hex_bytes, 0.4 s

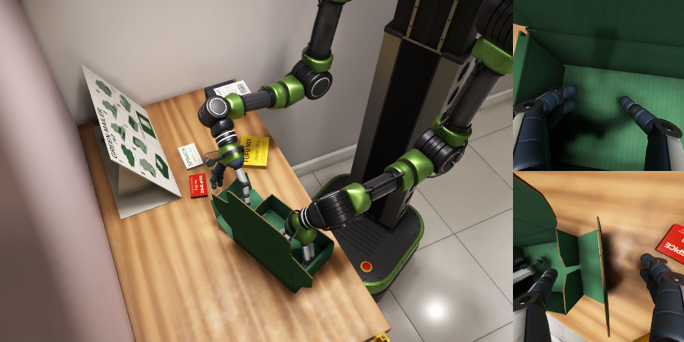R -88 1068 766, -2 90 -44, -67 31 67, 120, tips 0 -70 146, 12 68 147, -12 68 147. L 73 1136 580, -25 90 -36, -75 6 66, 60, tips 0 39 146, 12 -38 147, -12 -38 147. Base. Camera 1158, -1 79 62, 100 1 0

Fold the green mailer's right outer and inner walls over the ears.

86D75A846A636398813638008418098007C88088007C1809800800800800800800810800800800800800800800800800800800800
